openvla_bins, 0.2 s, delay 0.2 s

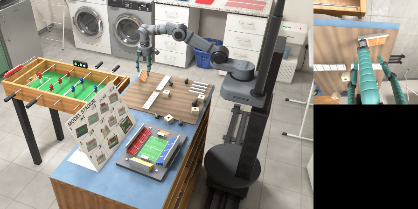R -80 -235 2119, 0 81 59, -40 -54 74, 84. Base. Camera 1173, 1 -80 -60

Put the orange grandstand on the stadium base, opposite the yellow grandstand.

127 130 134 129 131 129 169 128 128 128
